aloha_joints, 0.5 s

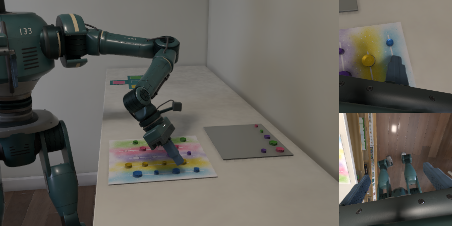R joints 113 28 -85 112 -65 96 -94, 347 -61 281, 0 0 -100, 0 -100 0, 110. L joints 80 63 -100 108 -137 79 104, 497 391 41, 39 43 -81, 75 -67 0, 0. Torso joints 419. Base. Camera 1334 -53 510, -85 42 -33, 45 90 0
[1.390, 1.099, -1.750, 1.877, -2.388, 1.375, 1.817, 0.00, 1.978, 0.486, -1.490, 1.951, -1.133, 1.680, -1.636, 1.00, 0.419, 0.000, 0.000, 0.000]

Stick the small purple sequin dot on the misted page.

[1.396, 1.270, -1.709, 1.763, -2.332, 1.214, 1.577, 0.26, 1.978, 0.486, -1.490, 1.951, -1.133, 1.680, -1.636, 1.00, 0.419, 0.000, 0.000, 0.000]
